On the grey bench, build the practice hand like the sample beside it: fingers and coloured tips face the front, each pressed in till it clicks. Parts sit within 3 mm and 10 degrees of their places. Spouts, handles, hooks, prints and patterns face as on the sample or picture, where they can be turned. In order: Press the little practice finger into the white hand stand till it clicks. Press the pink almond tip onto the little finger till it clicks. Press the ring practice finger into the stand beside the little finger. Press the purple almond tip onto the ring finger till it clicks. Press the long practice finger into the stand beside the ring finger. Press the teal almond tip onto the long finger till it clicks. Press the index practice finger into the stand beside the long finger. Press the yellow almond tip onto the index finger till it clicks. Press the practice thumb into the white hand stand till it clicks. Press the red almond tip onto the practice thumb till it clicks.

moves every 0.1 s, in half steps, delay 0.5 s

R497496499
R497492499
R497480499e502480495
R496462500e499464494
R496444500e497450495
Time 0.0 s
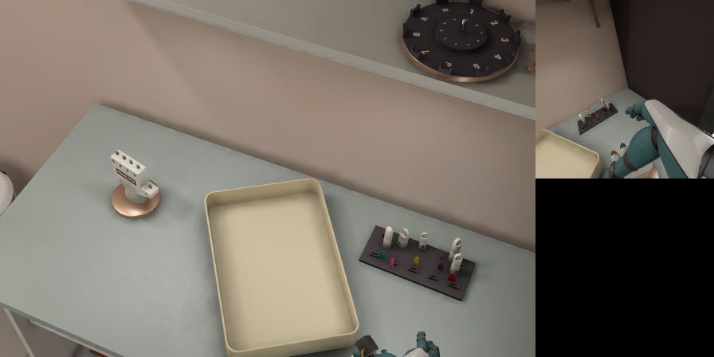C551 R552807403482567572597500525096t515488623i521606624m504606625r487607622l472604602e567825308

R496440500e499446498
R497442499e501446497
R497450499e501450493
R498456501e500454491
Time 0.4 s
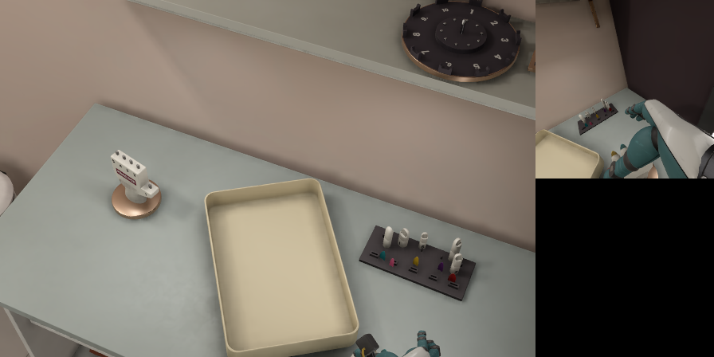C551 R553805403481567572597500525096t515488623i521606624m504606625r487607622l472604602e567824308

R498456501e500454491
R496454502e500454491
R496456500e499454489
R496464500e499456485
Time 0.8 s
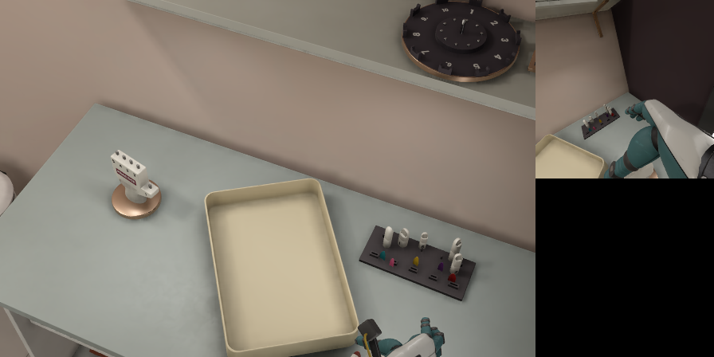C551 R552793403482567572597500525096t515488623i521606624m504606625r487607622l472604602e566814309

R497478499e499470485
hold
hold
hold
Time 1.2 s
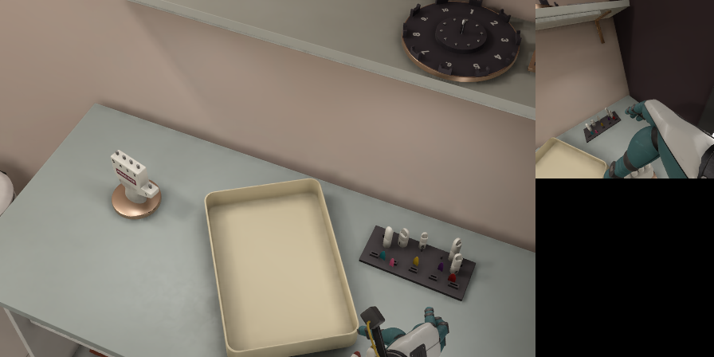C551 R553784403481567572597500525096t515488623i521606624m504606625r487607622l472604602e565805309

hold
R496494502
B500500501
B502502507
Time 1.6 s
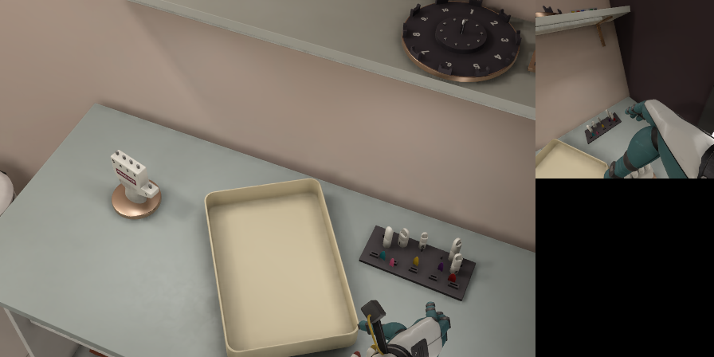C551 R552781403482567572597500525096t515488623i521606624m504606625r487607622l472604602e564799307

B505507519
B508512533
B511517545
B513521556
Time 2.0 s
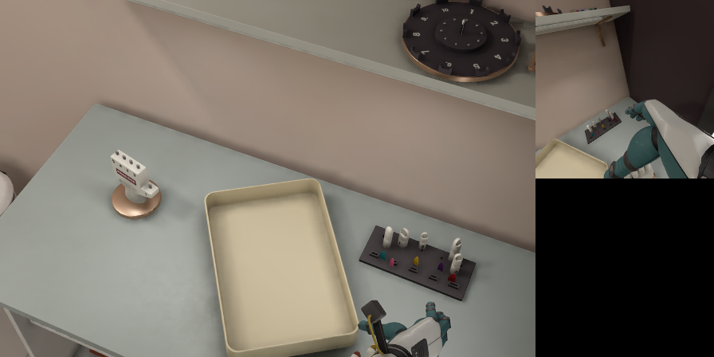C551 R552781403481567572597500525096t515488623i521606624m504606625r487607622l472604602e564800307

B515524564
B516526571
B517527574
B517527575
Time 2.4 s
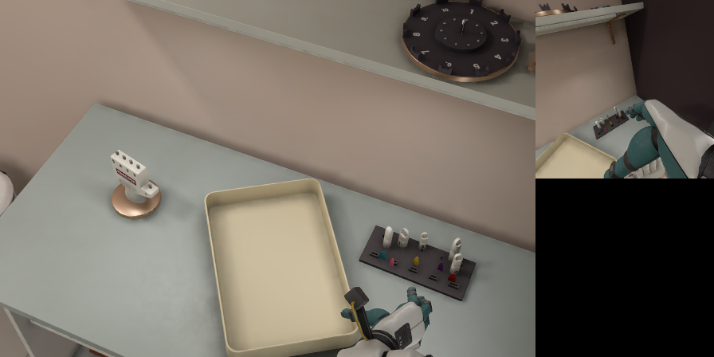C551 R543781412476567570595500532096t515488623i521606624m504606625r487607622l472604602e562800316

B517527573
B515525568
B514523562
B512519554
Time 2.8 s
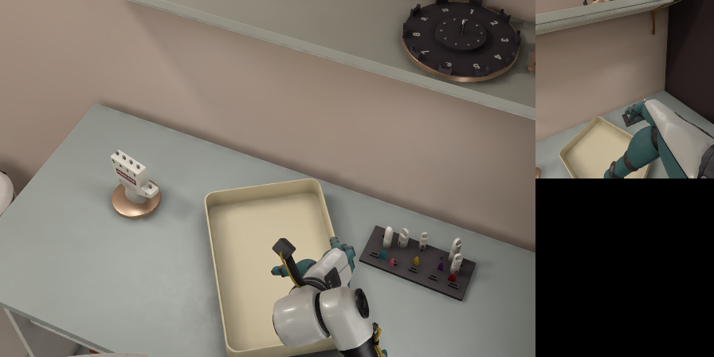C551 R511781436463567564587500550096t515488623i521606624m504606625r487607622l472604602e550800343

B510515543
B507510529
B504506515
B503501509
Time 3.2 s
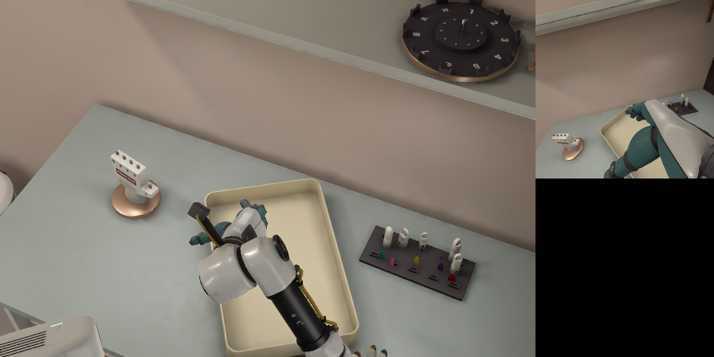C551 R474781453450568555574500567096t515488623i521606624m504606625r487607622l472604602e531800370

B507496516
B514492533
B521489549
B526487560
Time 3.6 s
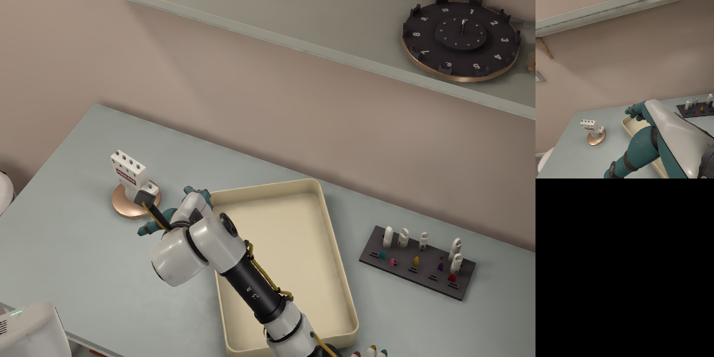C551 R452781458444567549566500575096t515488623i521606624m504606625r487607622l472604602e518799385

B529486565
B529486566
B526487559
B520490548
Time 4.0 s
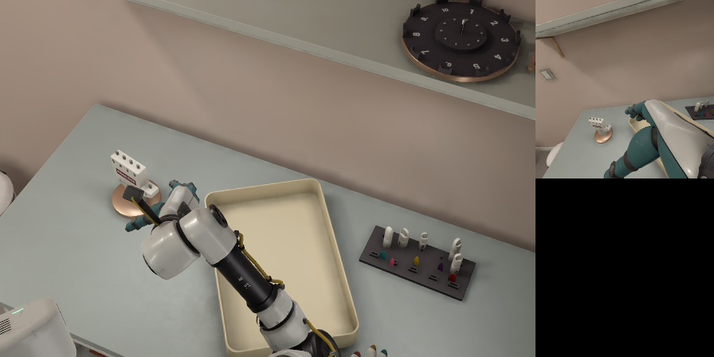C551 R445780462441567545560500580096t515488623i521606624m504606625r487607622l472604602e515799393

B514493534
R501492488 B506497516
hold
hold
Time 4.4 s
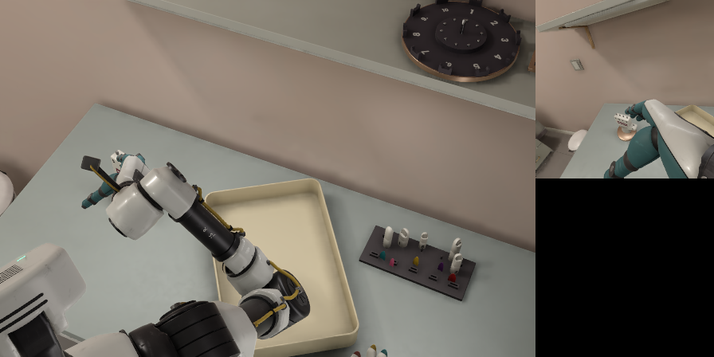C551 R420781477434567532544500590096t515488623i521606624m504606625r487607622l472604602e502800420

hold
hold
hold
hold
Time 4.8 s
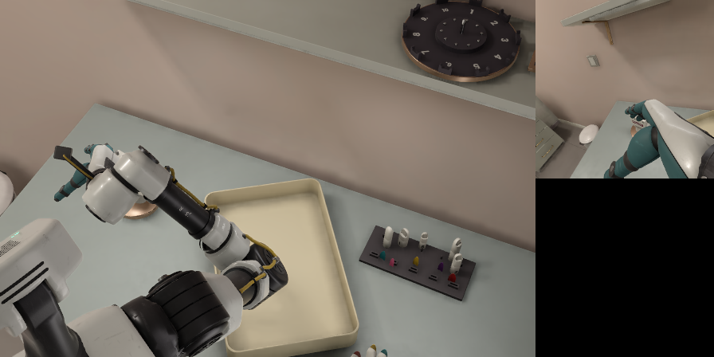C551 R408781481431567527536500593096t515488623i521606624m504606625r487607622l472604602e492800434

hold
hold
hold
hold
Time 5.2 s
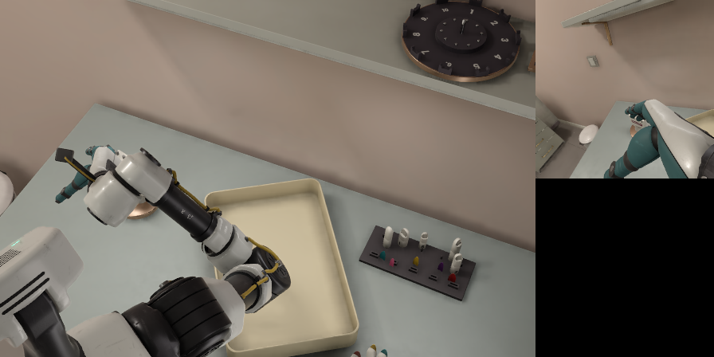C551 R409781480431567527536500593096t515488623i521606624m504606625r487607622l472604602e493800434

hold
R496498497
R494502497497498504500
R490506494493496508500
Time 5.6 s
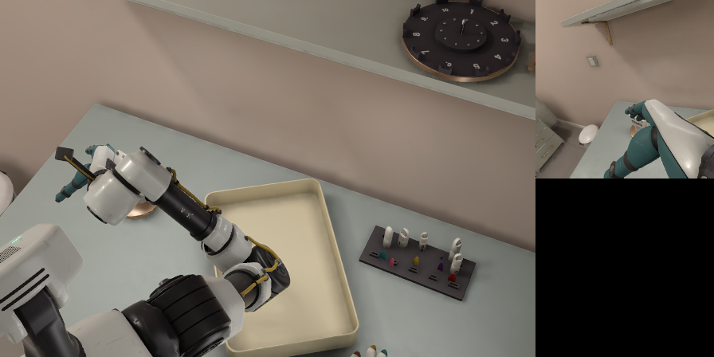C551 R408781480431567527536500593096t515488623i521606624m504606625r487607622l472604602e493800434

R485510490489496513500
R481514485484496517500
R475518484481494524500
R473520480475494529500
R474522478469494535500
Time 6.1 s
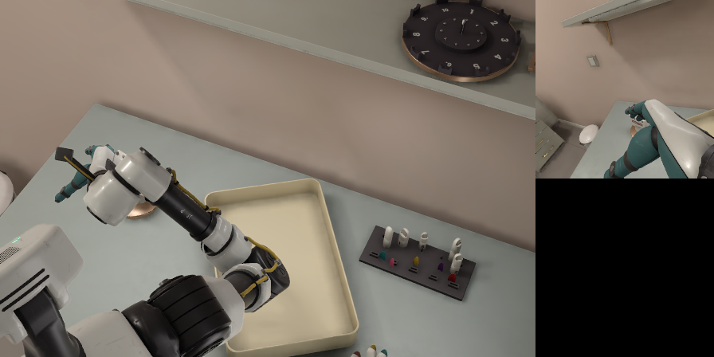C551 R408781480430567526536501593096t515488623i521606624m504606625r487607622l472604602e493800434

R475520475460496540500
R476518477454498545500
R479514477447504549500
R486510483440508553500
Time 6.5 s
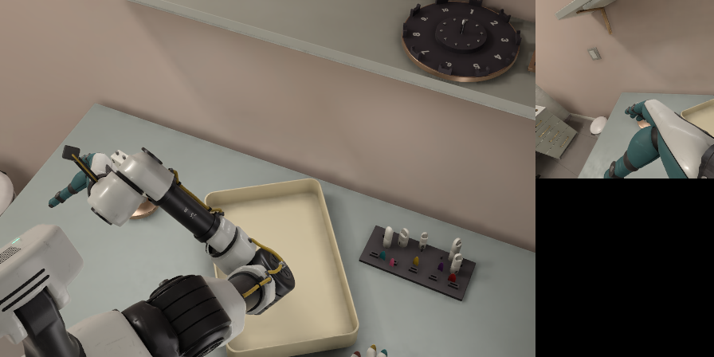C551 R404784477422560517532515594096t515488623i521606624m504606625r487607622l472604602e496800432

R494504489433514557500
R503500501426520560500
R513496516420526562500
R525496534414534564500
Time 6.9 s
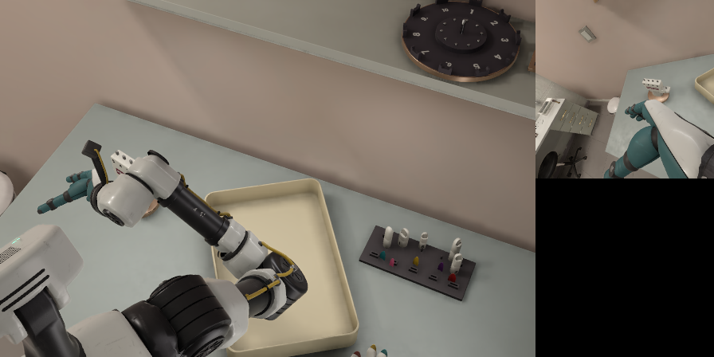C551 R399788472408539502521546586096t515488623i521606624m504606625r487607622l472604602e502800429

R537498553412540564500
R550506568412546564500
R567514582412552564500
R583524594413556563500
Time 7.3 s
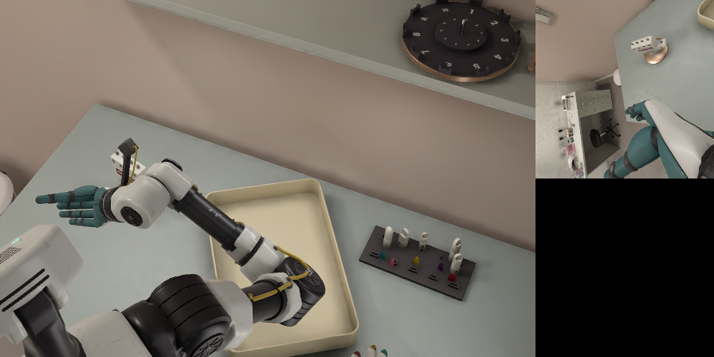C551 R397788470400501502502584554096t515488623i521606624m504606625r487607622l472604602e509798425

R599534599415562562500
R613546600421566561500
R625556596428570560500
R637564590433572557500
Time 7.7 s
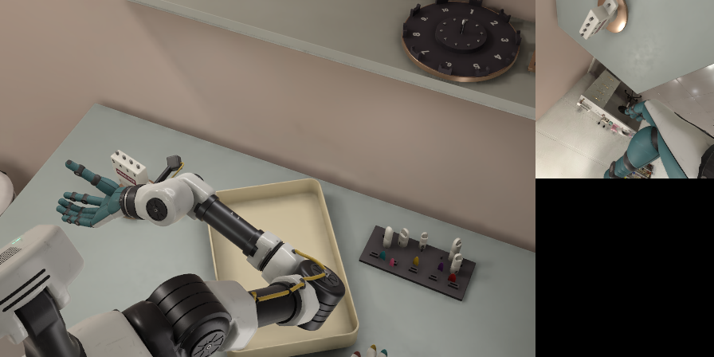C551 R405787482413469538467595501096t515488623i521606624m504606625r487607622l472604602e518795422

R641566576440572553500
R646568564449572548500
R645568549457570543500
R638562537465566540500
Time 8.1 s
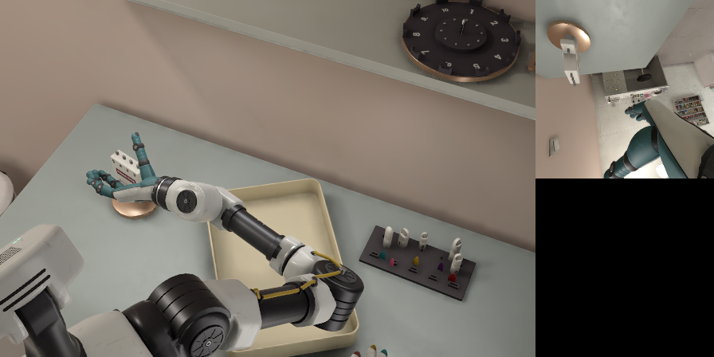C551 R427794504452477585426562475096t515488623i521606624m504606625r487607622l472604602e526789418

R631556525471562534500
R619548515477558528500
R604540508483550523500
R587530501487542518500
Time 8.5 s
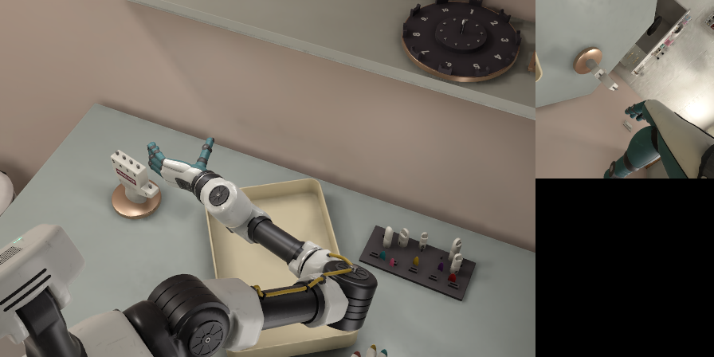C551 R458810521503510599403523500096t515488623i521606624m504606625r487607622l472604602e531785416

R569524497491534514500
R550516496494526510500
R530508497497516506500
R512500498
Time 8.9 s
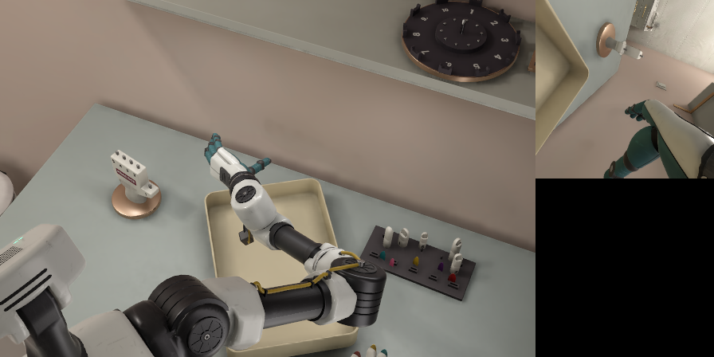C551 R487823527538536585408503540096t515488623i521606624m504606625r487607622l472604602e534780415

hold
hold
hold
hold
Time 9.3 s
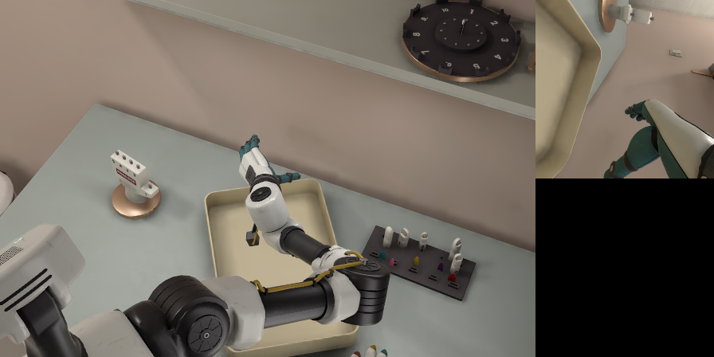C551 R503830526553547571421497561096t515488623i521606624m504606625r487607622l472604602e536779414

R496496500
R493494499
hold
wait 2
Rm500499500
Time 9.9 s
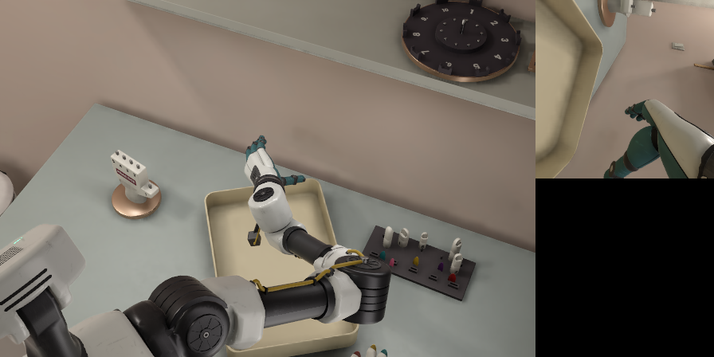C551 R505830526554548569423496564096t515488623i521606624m504606625r487607622l472604602e536778415

Ri498500500m500488501r500494501l500499501
Ri496500500m500457488r500467498l502482507
Ri495500500m501443464r502439474l505451500
Rm502459455r502447453l507439474
Ri498500500m502482467r504472453l505459452
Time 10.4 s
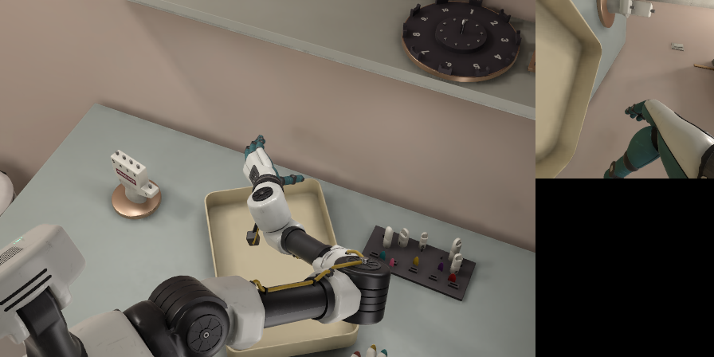C551 R504830526554548569423496564096t515488623i521606624m504606625r487607622l472604602e536778415

Rm501496487l503486463
Rm500498493r500499492l500500482
Rr500500498
R504494498500504500500m500500497r500500498l500501497
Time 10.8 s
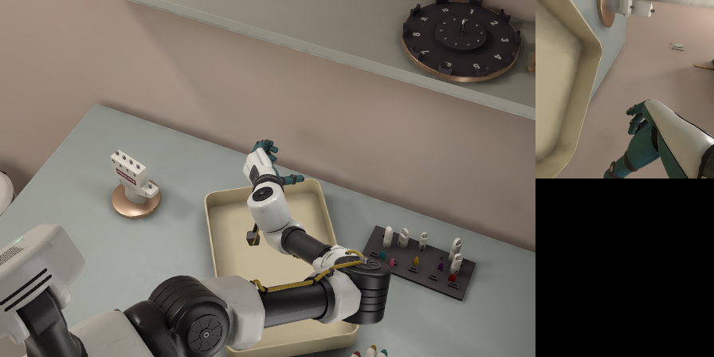C551 R504830526554548569423496563076t515488623i517605624m505552600r487554607l474565607e536778415

R518488495499510498500r500500498
R538492491497518499500t500510502i500490502r500501497
R563506486495528503500t500512502i500489502l501500500
R584518479496536505500t500514501i500487501
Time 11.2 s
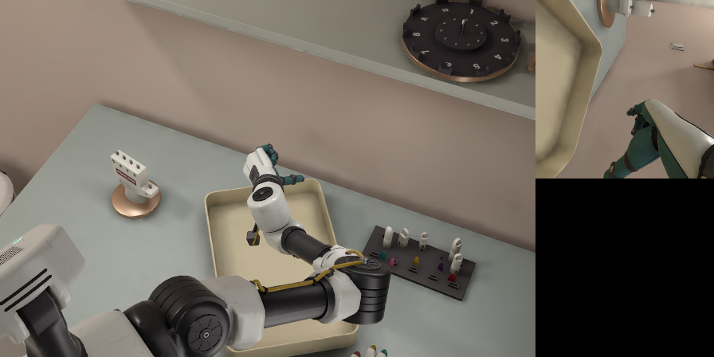C551 R504830526554548569423496563072t515488623i515606624m506543576r490539570l478538562e536778415

R595524474497540504500t500510500i500489500
R599524469496542502500t500508499i500490499
R600522466498542501500t500509500i500490500
R602518466498542501500t500510500i500488500
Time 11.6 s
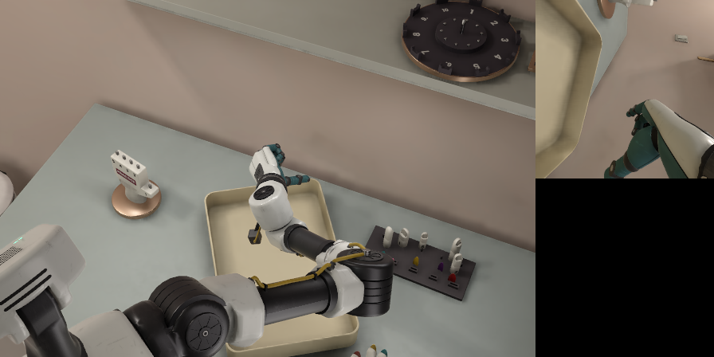C551 R510829525560548563429497570063t515494624i515599625m506544574r490540567l478539560e537774416

R604518465498542501500t500510500i500488500
R602512466498542501500t500509500i500489500
R603512467496540502500t500509500i500495500
R602512470496538505500t500500499i500497499
